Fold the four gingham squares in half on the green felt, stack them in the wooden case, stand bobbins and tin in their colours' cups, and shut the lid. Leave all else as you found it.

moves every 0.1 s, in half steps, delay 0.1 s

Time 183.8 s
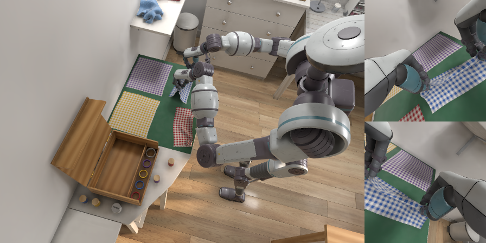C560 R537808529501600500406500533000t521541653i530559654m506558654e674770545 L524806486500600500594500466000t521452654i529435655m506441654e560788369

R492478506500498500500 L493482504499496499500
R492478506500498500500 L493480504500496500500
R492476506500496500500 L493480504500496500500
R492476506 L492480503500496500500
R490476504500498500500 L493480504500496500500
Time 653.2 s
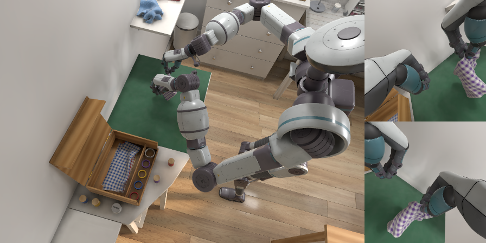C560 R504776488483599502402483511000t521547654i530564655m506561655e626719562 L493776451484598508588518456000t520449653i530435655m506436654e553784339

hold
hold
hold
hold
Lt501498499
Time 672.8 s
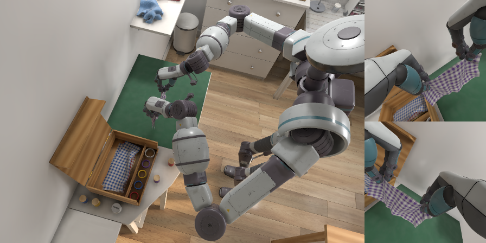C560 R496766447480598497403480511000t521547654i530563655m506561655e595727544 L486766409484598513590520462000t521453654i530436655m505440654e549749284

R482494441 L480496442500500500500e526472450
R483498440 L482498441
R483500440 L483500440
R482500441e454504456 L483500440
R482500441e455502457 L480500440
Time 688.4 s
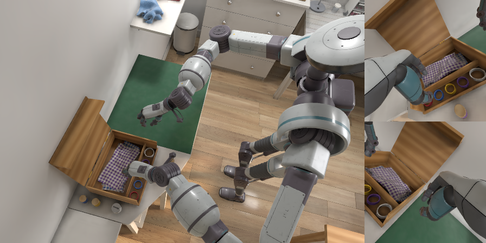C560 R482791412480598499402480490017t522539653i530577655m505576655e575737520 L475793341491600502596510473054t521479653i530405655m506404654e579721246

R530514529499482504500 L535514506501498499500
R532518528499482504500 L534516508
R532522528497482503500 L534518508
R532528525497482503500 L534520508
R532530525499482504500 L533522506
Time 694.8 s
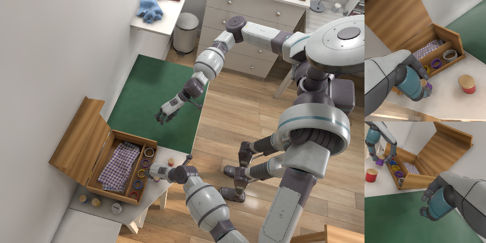C560 R501810426474596486416471455017t522539653i530577655m505576655e599741541 L494818349490599503596510475024t521466653i529424654m506418655e583731247

L497478509501500504500
L493480510502500507500
L492486517503500508500
L489486520502498510500
L486488523502500510500
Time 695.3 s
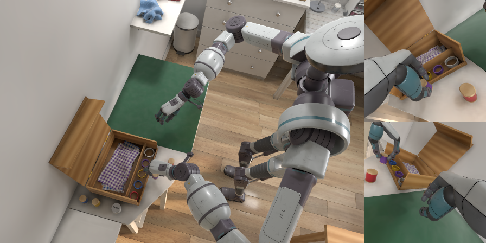C560 R501810426474596486416471455017t522539653i530577655m505576655e599741541 L492813353484599504596516475024t521466653i529424653m506418655e583732248

L485490524502500510500
L484494526503500508500
L484496526504500510500i501500500m500504499
L482498524502500510500
L485500524502500510500
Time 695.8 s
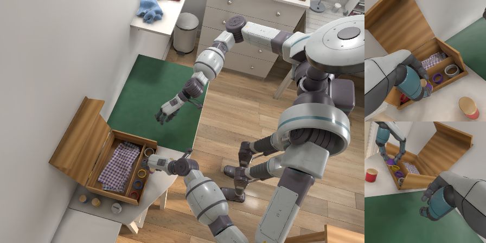C560 R501810426474596486416471455017t522539653i530577655m505576655e599741541 L488811359476597506594524476024t521466653i530424654m506418655e582739251

L484500526502500510500
L482502524503500508500e492524517
L482504524503500508500
L482504524503500508500
L486506523502500507500
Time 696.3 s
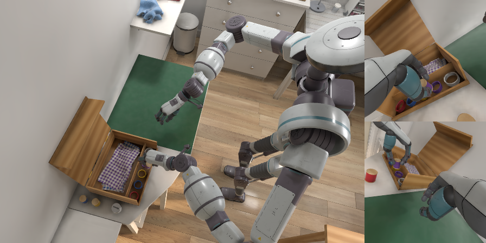C560 R501810426474596486416471455017t522539653i530577655m505576655e599741541 L483812365469595508592532476024t521466653i530424654m506418655e580746256

L489504520502500507500t500494499i499501500m500505499
L492506517
L495510511501500504500i500502500
L496510507t500493499m500506498
L499512504
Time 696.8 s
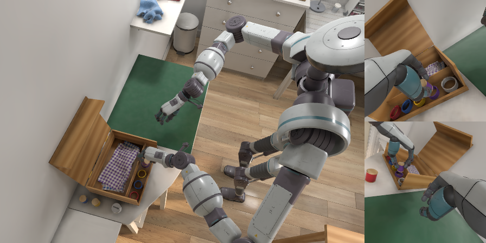C560 R501810426474596486416471455017t522539653i530577655m505576655e599741541 L481814369466593509590536476023t522465653i530424654m505418655e580751259

hold
hold
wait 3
L500502500
L500506500
L500508500
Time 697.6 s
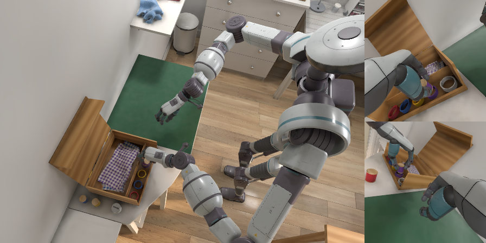C560 R501810426474596486416471455017t522539653i530577655m505576655e599741541 L480815369465593509590536477023t522465653i530425654m505418655e580752259

L500508500
L501508501
L501510501
L501510501
L500508500
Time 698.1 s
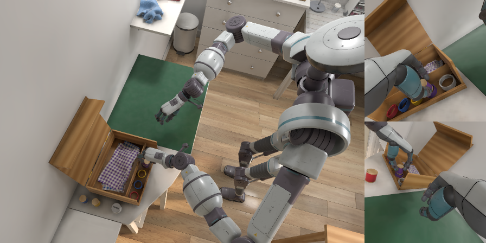C560 R501810426474596486416471455017t522539653i530577655m505576655e599741541 L481817369465593509590536477023t522465653i530425654m505418655e580753260

L500508500
L501508499
L501510499
L500510500
L500508500
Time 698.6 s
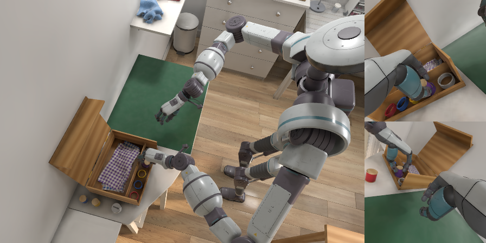C560 R501810426474596486416471455017t522539653i530577655m505576655e599741541 L481819369465593509590536476023t522465653i530425654m505418655e581755260

hold
L500500500t499493498
L500500500m501507498
hold
Lm501507497
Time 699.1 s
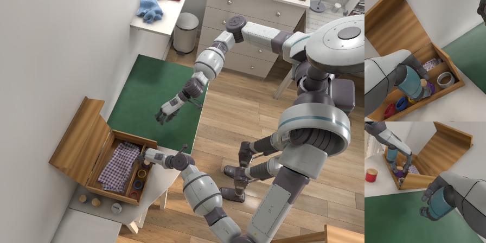C560 R501810426474596486416471455017t522539653i530577655m505576655e599741541 L481820370465593509590536476023t522465653i530425654m505418655e581755261

hold
hold
L501500499t499494499m500505499
Lt500498500i500501500m500502500
Lt500501500i500499500m500499500
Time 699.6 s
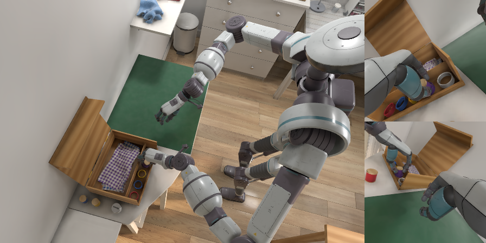C560 R501810426474596486416471455017t522539653i530577655m505576655e599741541 L481820370465593509590536476023t522465653i530425654m505418655e581755260

hold
Lt500501500i500499500
Lt500501500i500499500m500499500
Lt500503500i500497500m500497500
Lt500505500i500491500m500495500
Li499490500m500496499
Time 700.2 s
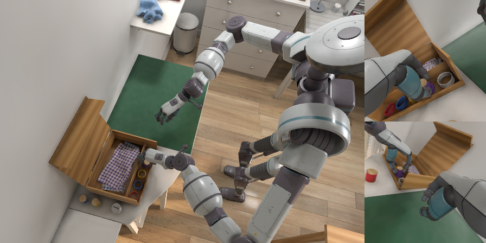C560 R501810426474596486416471455017t522539653i530577655m505576655e599741541 L481820369465593509590536476029t522468653i531421654m505414655e581755260

Li499493500m500499499
Lt500501500
Lm500501500
hold
L500496500
L500492500
L500488500m500501500
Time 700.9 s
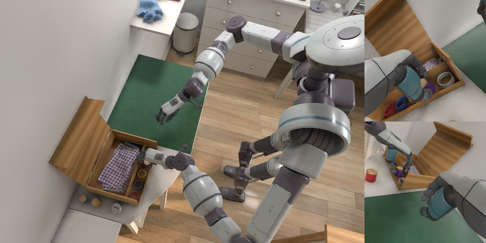C560 R501810426474596486416471455017t522539653i530577655m505576655e599741541 L481819369465593509590536477038t522471653i530413654m505413654e581754260

L500484500
L501478499
L503476500
L506478500499500499500
L506480500499500496500
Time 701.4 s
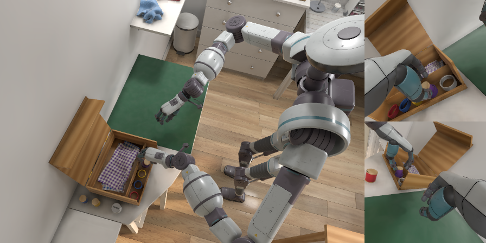C560 R501810426474596486416471455017t522539653i530577655m505576655e599741541 L481814369465593509590536477037t522471653i530413654m505413654e580752259

L507480498499500496500
L507482498500500494500
L507486498500500494500
L506488500499500496500
L506492500499500496500
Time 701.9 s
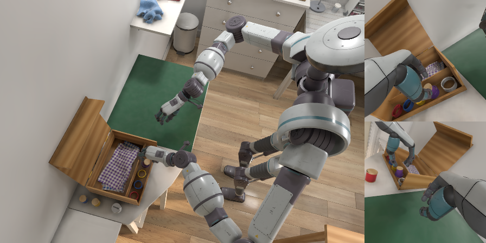C560 R501810426474596486416471455017t522539653i530577655m505576655e599741541 L483810369469595508592532476037t522471653i530413654m505413654e579749258

hold
L503498500
hold
L500500500
hold
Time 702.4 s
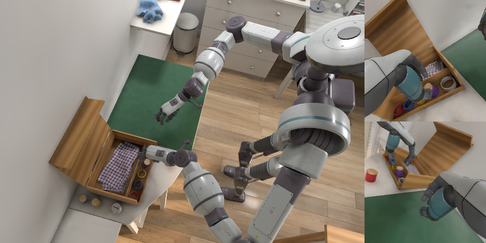C560 R501810426474596486416471455017t522539653i530577655m505576655e599741541 L484809369471595508592530476037t522471653i530413654m505413654e579748258

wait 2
L499500499t500504500i500496500m500496500
L496502496t500507500i500493500m500492500
L493504493500500503500t500508500i500493500m500492500
L490506493501502504500
L490510493501502504500
L489514492501500504500
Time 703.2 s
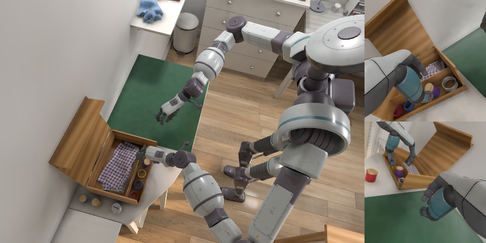C560 R501810426474596486416471455017t522539653i530577655m505576655e599741541 L482810368469595508592532476053t522479653i530406654m505405654e580748257

L490518496500500503500
L490518499500500503500
L492516500
L494520500
L494516500
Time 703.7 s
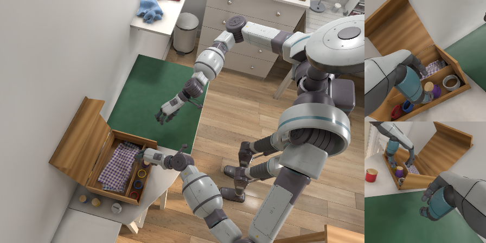C560 R501810426474596486416471455017t522539653i530577655m505576655e599741541 L480814367467594509591534476053t522479653i530405654m505405654e580751258

L496512501
hold
L500502500
hold
hold
hold
